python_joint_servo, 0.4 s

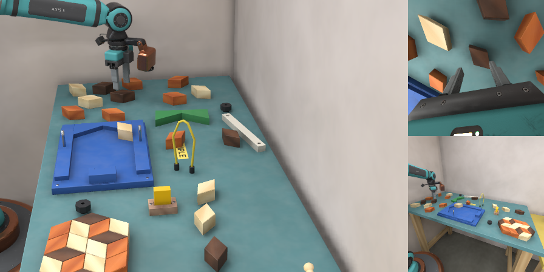R joints -1 -6 111 -1 75 48, 592 10 73, 0 -1 -100, 72 69 -1, 60. Base. Camera 112 -1746 757, 37 82 -44, 91 -41 0
arm.servo_j([-0.024, -0.097, 1.929, -0.013, 1.305, 0.835])
arm.gripper.move(0.060)
base.move(0.000, 0.000, 0.000)

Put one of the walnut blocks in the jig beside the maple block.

arm.servo_j([-0.048, -0.090, 1.930, -0.006, 1.295, 0.858])
